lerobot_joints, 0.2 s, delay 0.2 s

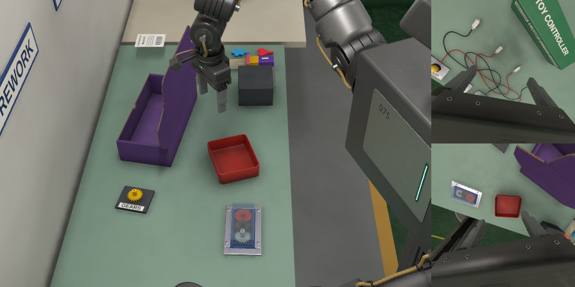R joints -16 125 7 133 -58 17 133, 347 -457 291, 0 0 -100, 21 -98 0, 76. L joints 53 -11 -16 56 18 -111 13, 669 97 142, 0 0 -100, 19 -98 0, 110. Torso joints 770. Camera 689 609 1240, -22 -68 -70, -94 35 -4
{"right_j1.pos": -15.7, "right_j2.pos": 125.3, "right_j3.pos": 7.2, "right_j4.pos": 132.5, "right_j5.pos": -58.2, "right_j6.pos": 17.1, "right_j7.pos": 132.7, "right_grip.pos": 69, "left_j1.pos": 52.7, "left_j2.pos": -11.3, "left_j3.pos": -16.0, "left_j4.pos": 56.4, "left_j5.pos": 17.6, "left_j6.pos": -110.7, "left_j7.pos": 12.9, "left_grip.pos": 100, "t1.pos": 769.8}

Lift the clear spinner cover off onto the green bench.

{"right_j1.pos": -12.2, "right_j2.pos": 121.9, "right_j3.pos": 3.5, "right_j4.pos": 132.6, "right_j5.pos": -59.5, "right_j6.pos": 16.0, "right_j7.pos": 132.4, "right_grip.pos": 69, "left_j1.pos": 52.7, "left_j2.pos": -11.3, "left_j3.pos": -16.0, "left_j4.pos": 56.3, "left_j5.pos": 17.6, "left_j6.pos": -110.7, "left_j7.pos": 12.9, "left_grip.pos": 100, "t1.pos": 769.8}
